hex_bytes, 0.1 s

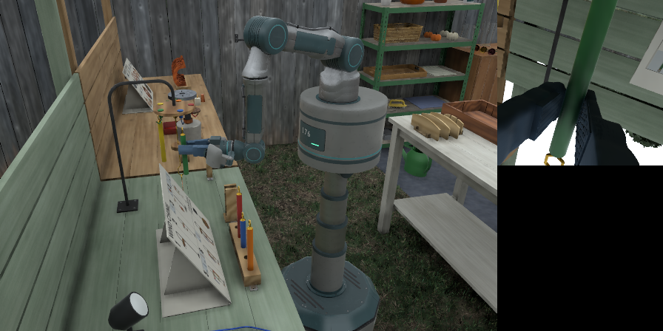R -238 588 1293, -100 0 6, -6 1 -100, 16. Base. Camera 1676, -1 45 89, 100 2 0

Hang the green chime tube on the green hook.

83E7AD8FF800800800DC4800800800
